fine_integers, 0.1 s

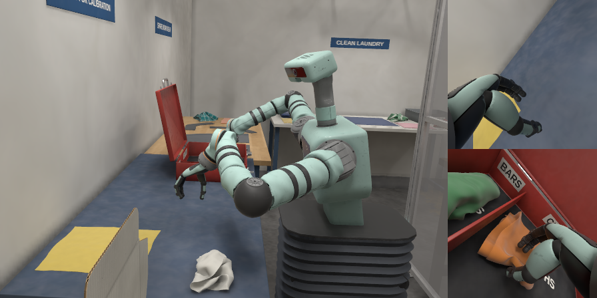R 468 -486 30, -1 0 -100, 100 2 -1, 40, tips 12 13 104, 18 65 105, 3 66 105. L 492 149 97, -1 0 -100, -99 12 1, 50, tips 13 -8 105, 18 -70 105, 3 -71 105. Base. Camera 346 1336 528, 4 -97 -23, -100 -5 4
46771,-48590,2953,-21947,-22375,11,3993,1231,1293,10447,1798,6537,10517,349,6556,10512,49203,14893,9713,20810,-23514,-100,4989,1274,-809,10459,1773,-7033,10526,347,-7082,10531,0,0,0

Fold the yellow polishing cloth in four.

46729,-48600,3157,-21948,-22375,12,4013,1247,1313,10413,1793,6623,10493,353,6564,10508,49206,14889,9711,20805,-23508,-88,4953,1290,-840,10426,1770,-7038,10523,338,-7096,10544,7,23,1
